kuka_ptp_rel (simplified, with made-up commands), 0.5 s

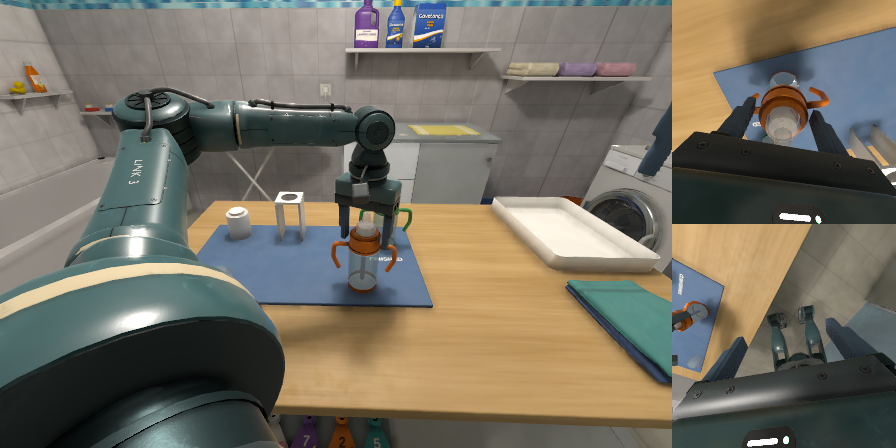R joints 148 2 -121 65 -28 98 -130, 416 -3 369, 0 0 -100, 0 -100 0, 110. L joints -42 115 47 104 108 -87 -127, 425 364 136, 1 0 -100, -37 93 0, 76. Torso joints 321. Base. Head 49 31. Camera 89 68 433, 57 64 -51, 75 -66 0

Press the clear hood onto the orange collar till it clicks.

L: PTP_REL {A1 4.89, A2 1.18, A3 1.53, A4 -2.81, A5 3.65, A6 -6.09, A7 -0.88}
